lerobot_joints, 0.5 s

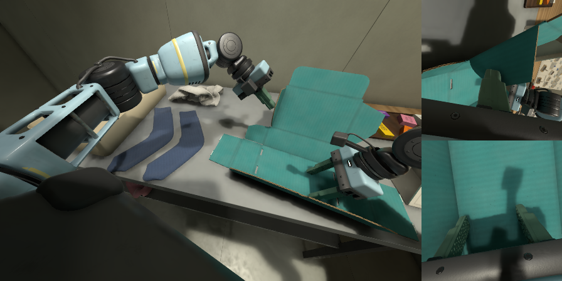R joints 130 41 -100 101 109 -66 -45, 522 -123 818, -6 39 -92, 99 16 0, 70. L joints 125 31 -82 71 124 -61 36, 656 67 938, 10 -76 -64, -1 -64 77, 0. Torso joints 289. Base. Head 30 47. Camera 217 40 1189, 59 34 -73, 50 -87 0
{"right_j1.pos": 130.2, "right_j2.pos": 41.2, "right_j3.pos": -100.3, "right_j4.pos": 100.6, "right_j5.pos": 109.1, "right_j6.pos": -65.7, "right_j7.pos": -44.6, "right_grip.pos": 64, "left_j1.pos": 124.9, "left_j2.pos": 31.1, "left_j3.pos": -82.3, "left_j4.pos": 71.4, "left_j5.pos": 123.8, "left_j6.pos": -61.4, "left_j7.pos": 35.5, "left_grip.pos": 0, "t1.pos": 288.6, "forward.pos": 0.0, "left.pos": 0.0, "turn_left.pos": 0.0, "pan.pos": 29.7, "tilt.pos": 47.0}

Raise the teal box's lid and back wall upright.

{"right_j1.pos": 129.2, "right_j2.pos": 41.0, "right_j3.pos": -101.2, "right_j4.pos": 100.6, "right_j5.pos": 107.8, "right_j6.pos": -64.6, "right_j7.pos": -44.6, "right_grip.pos": 63, "left_j1.pos": 118.9, "left_j2.pos": 20.8, "left_j3.pos": -78.6, "left_j4.pos": 48.0, "left_j5.pos": 122.5, "left_j6.pos": -64.0, "left_j7.pos": 16.3, "left_grip.pos": 0, "t1.pos": 288.2, "forward.pos": 0.0, "left.pos": -0.1, "turn_left.pos": 0.0, "pan.pos": 29.7, "tilt.pos": 47.0}
